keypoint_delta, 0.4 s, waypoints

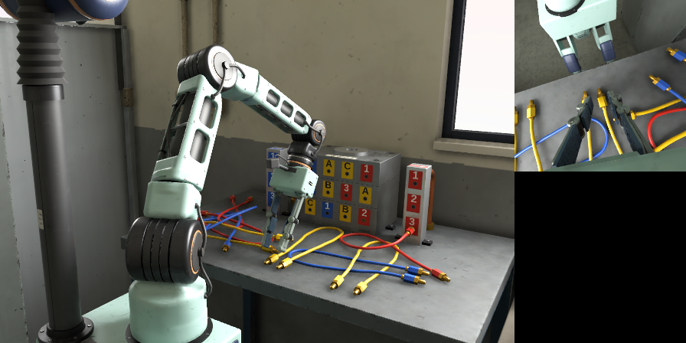R 44 421 1091, -30 86 -40, -80 0 60, 34. Base. Camera 474, 0 23 97, 100 0 0

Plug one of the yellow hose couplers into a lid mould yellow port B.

R500526504504501499503501496 B500500500
